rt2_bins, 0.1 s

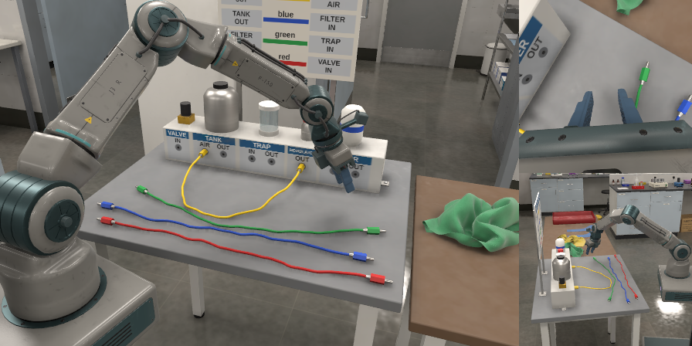R 662 -269 939, 32 -26 -91, -64 -77 0, 36. Base. Camera -237 -601 1450, 75 48 -46, 54 -84 1

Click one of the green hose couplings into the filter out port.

0 123 116 124 128 128 115 171 128 128 128
